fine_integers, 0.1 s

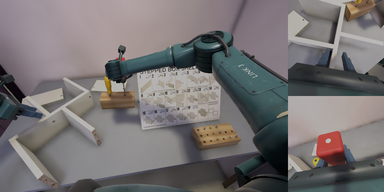R 688 -147 225, 81 -27 -53, -32 -95 0, 42. L 599 240 172, 28 -43 -86, -84 -54 0, 40. Base. Head -22 42. Camera 107 -31 581, 69 -28 -67, -37 -93 0
68793,-14686,22467,25802,-4226,14393,4176,59900,23963,17173,24602,-13429,6853,3986,0,0,0,-3823,7330

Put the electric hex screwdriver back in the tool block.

68791,-14678,21510,25797,-4220,14409,3193,59859,23948,17184,24601,-13430,6855,3986,4,-5,1,-3821,7325
